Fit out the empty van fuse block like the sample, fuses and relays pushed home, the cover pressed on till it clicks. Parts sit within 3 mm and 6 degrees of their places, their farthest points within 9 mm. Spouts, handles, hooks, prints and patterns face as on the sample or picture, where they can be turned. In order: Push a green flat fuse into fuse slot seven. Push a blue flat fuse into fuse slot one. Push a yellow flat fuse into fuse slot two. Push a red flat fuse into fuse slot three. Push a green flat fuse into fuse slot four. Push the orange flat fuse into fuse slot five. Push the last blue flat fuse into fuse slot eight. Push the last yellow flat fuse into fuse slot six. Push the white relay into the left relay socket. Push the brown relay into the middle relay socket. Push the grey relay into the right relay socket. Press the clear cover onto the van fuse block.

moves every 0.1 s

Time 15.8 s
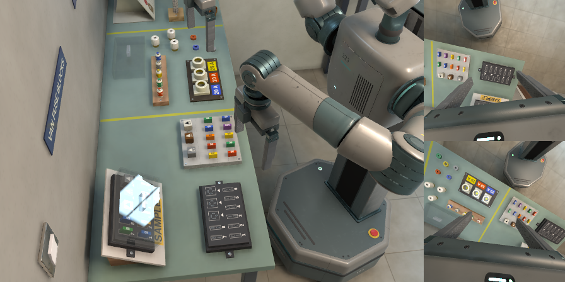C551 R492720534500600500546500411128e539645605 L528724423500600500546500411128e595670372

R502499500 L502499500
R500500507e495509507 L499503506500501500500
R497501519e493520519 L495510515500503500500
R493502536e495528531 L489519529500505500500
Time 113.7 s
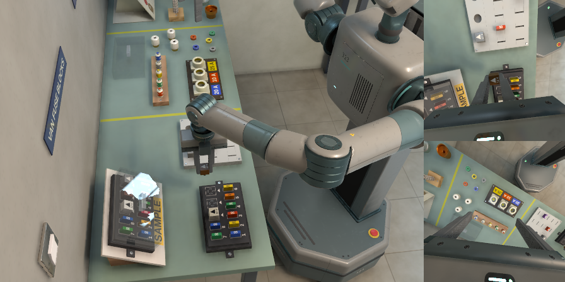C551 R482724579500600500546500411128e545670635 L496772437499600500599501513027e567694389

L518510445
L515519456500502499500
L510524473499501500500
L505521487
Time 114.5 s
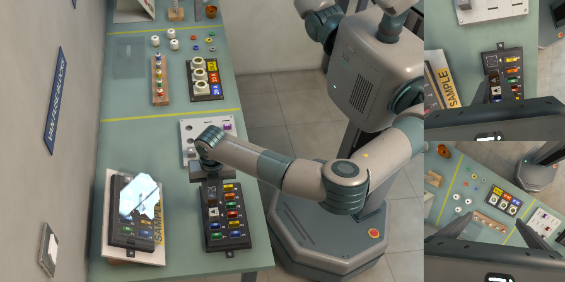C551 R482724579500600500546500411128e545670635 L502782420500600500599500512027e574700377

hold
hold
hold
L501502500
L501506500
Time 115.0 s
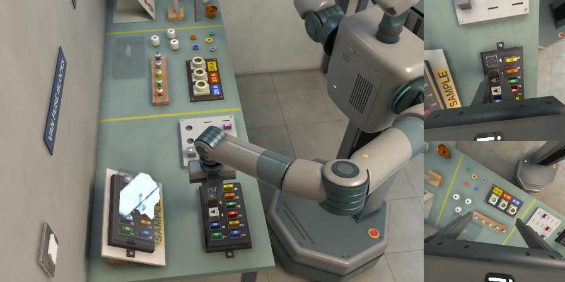C551 R482724579500600500546500411128e545670635 L502782420500600500599500512027e574700377

L502510499
L502511499
hold
L502505499
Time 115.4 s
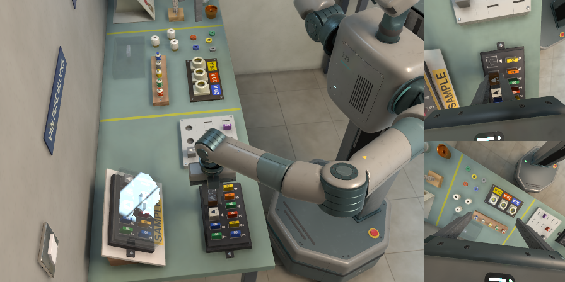C551 R482723579500600500546500411128e545670635 L502785420500600500599500512027e574701377

hold
hold
L501501499
L501499499
L501502499
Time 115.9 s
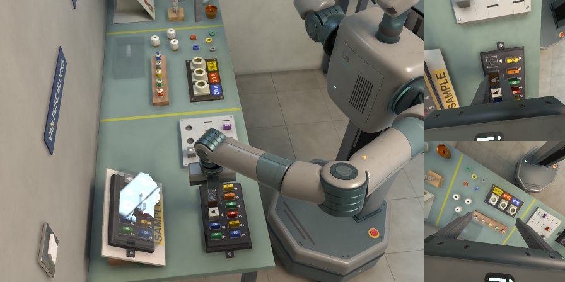C551 R482724579500600500546500411128e545670634 L502785420500600500599500512027e574701377

L502505499
L502506499
hold
hold
L502509499
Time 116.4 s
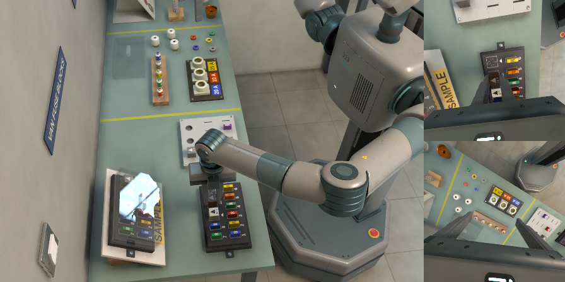C551 R482724579500600500546500411128e545670634 L502785420500600500599500512027e574702377

L502513499
L502519499
L502524499e496511502
L502526499
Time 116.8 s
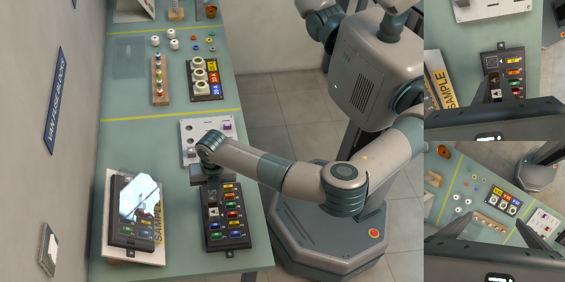C551 R482723580500600500546500411128e545670634 L502786420499600500599501512027e573702377

hold
L502511499
L502500499
L502498499
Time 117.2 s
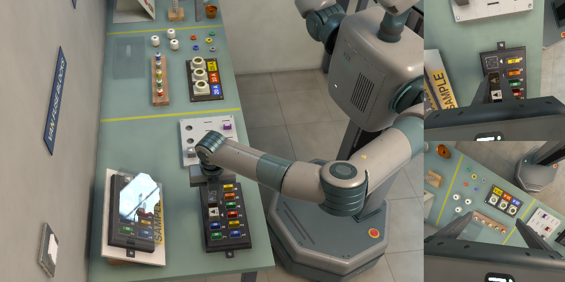C551 R482724579500600500546500411128e545670634 L501787420500600500599500512027e573702377

L502497499
hold
hold
hold
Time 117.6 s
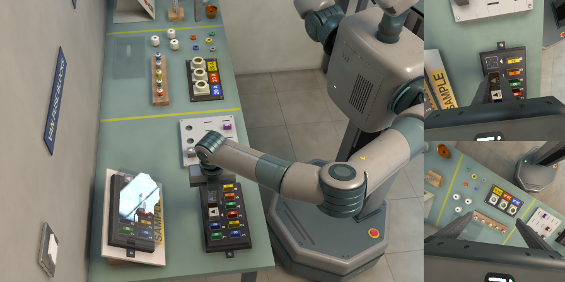C551 R482724579500600500546500411128e545670635 L501787420500600500599500512027e573702377

L502497499500500500515
hold
hold
hold
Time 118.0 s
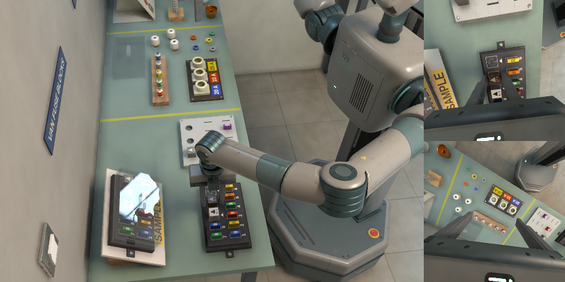C551 R482723579500600500546500411128e545670635 L502786420500600500599500512042e574702377

L501498500
L501487500
L500473503
L496462515
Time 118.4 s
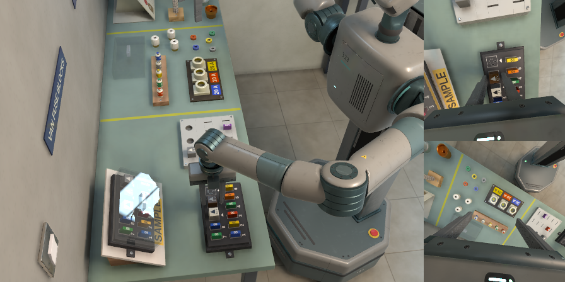C551 R482724579500600500546500411128e545670635 L501783420500600500599500512042e574700377

L491460530
L485470547500501500500
L481484558e469492545
L479495564e467497551
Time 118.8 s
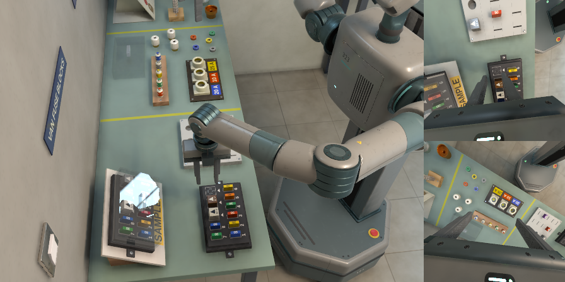C551 R482724579500600500546500411128e545670635 L497772433500600500599500511042e568694387

L478499566500501500500
L478499565
L479501565
L481508558501501501500
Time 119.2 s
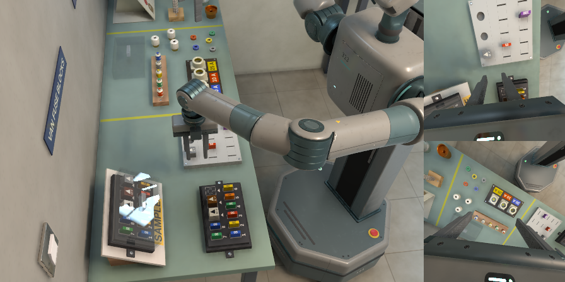C551 R482724579500600500546500411128e545670634 L489772456501600500599499510042e557695406

L484517549
L490523531
L496523515
L500517504500500501500
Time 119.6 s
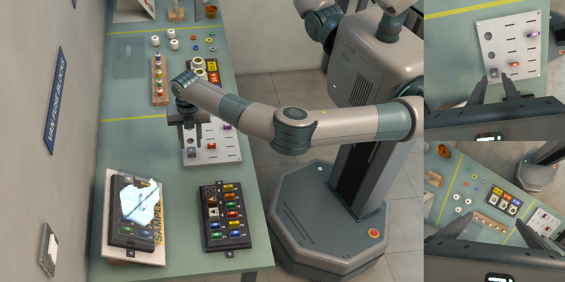C551 R482724579500600500546500411128e545670634 L484779469501600500600499510042e551700418

L502511500
hold
hold
hold
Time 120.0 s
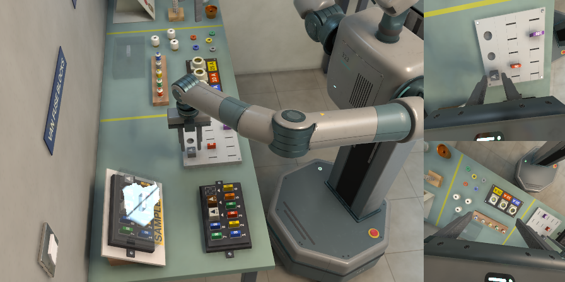C551 R482724579500600500546500411128e545670634 L484782469500600500600500510042e551702418

L501499499
hold
L501500499
L502508499500499500500
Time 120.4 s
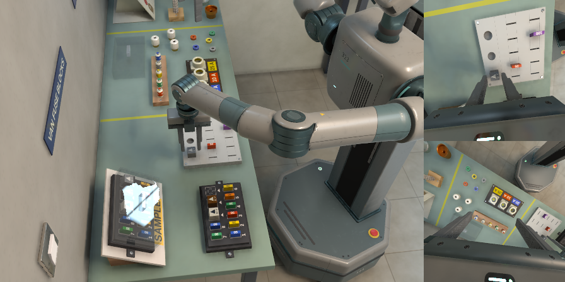C551 R482724579500600500546500411128e545670634 L484782469500600500600500510042e551702417

L502516500500498500500
L502520500
L502518500
L502511499
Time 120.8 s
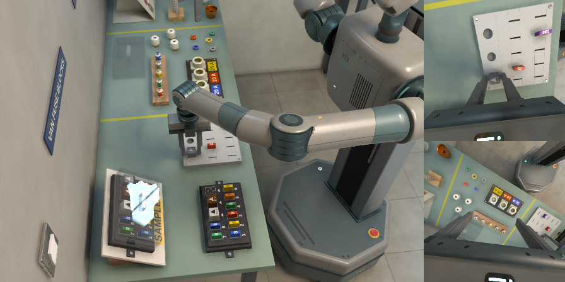C551 R482724579500600500546500411128e545670634 L484789469500600500599500511042e550705417

hold
hold
L501499500500500500460
L501499500500500500460
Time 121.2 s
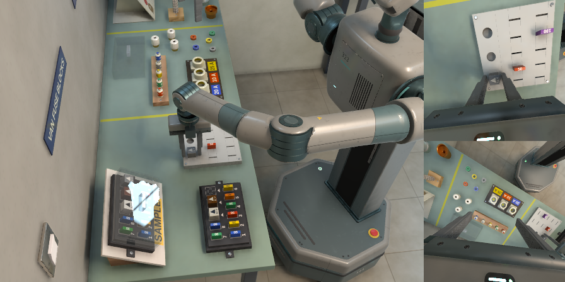C551 R482724579500600500546500411128e545670634 L484789469500600500599500511029e550706417

L501499500500500500460
L502499499500500500490
L502499499500500500490
L502499499500500500490
L501499500
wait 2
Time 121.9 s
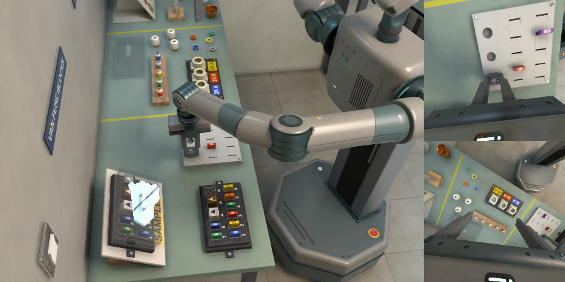C551 R482724579500600500546500411128e545670634 L484789469501600500599499511027e550706418

hold
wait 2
L502488499
L502475498
L504458493
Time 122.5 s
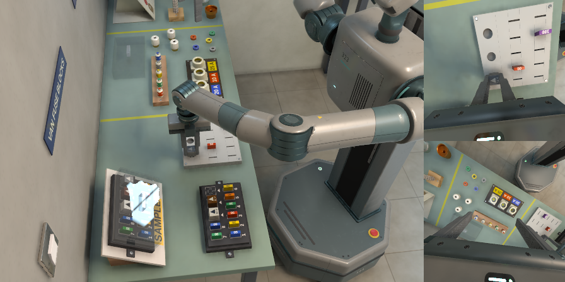C551 R482724579500600500546500411128e545670634 L484786469500600500599500511027e550705417

L508452484
L514460469
L520474454e520479460
L524489444e524488451
